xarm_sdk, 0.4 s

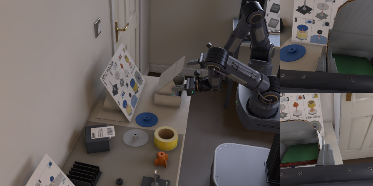R 479 -121 160, 94 -1 -34, -2 -100 -2, 0. L 533 106 118, 96 3 -27, 4 -100 3, 2. Base. Camera 386 1613 1141, 18 -80 -57, -98 -22 0
right.set_servo_cartesian([478.9, -120.9, 160.0, -177.4, -69.8, -3.5])
right.set_gripper_position(0)
left.set_servo_cartesian([533.5, 105.8, 117.8, 173.2, -74.5, 9.1])
left.set_gripper_position(16)
base.move(0.0, 0.0, 0.0)

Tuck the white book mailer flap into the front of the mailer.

right.set_servo_cartesian([470.9, -88.8, 245.9, -182.2, -55.2, 4.6])
left.set_servo_cartesian([533.0, 105.9, 116.1, 173.6, -73.7, 8.8])
left.set_gripper_position(0)
base.move(0.1, 0.0, 0.0)
